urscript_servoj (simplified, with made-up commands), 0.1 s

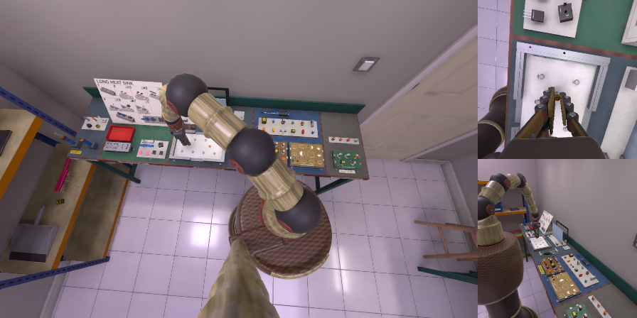R joints -32 55 20 74 0 30 -50, 596 352 47, 0 0 -100, 99 -14 0, 10. Torso joints 419. Base. Camera 34 182 1049, 34 -10 -93, -27 -96 1
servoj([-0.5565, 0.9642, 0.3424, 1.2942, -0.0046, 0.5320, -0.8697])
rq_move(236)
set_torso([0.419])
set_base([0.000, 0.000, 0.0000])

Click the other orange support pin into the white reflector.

servoj([-0.5518, 0.9619, 0.3468, 1.2985, 0.0124, 0.5170, -0.8891])
rq_move(255)
set_base([0.000, 0.000, -0.0001])
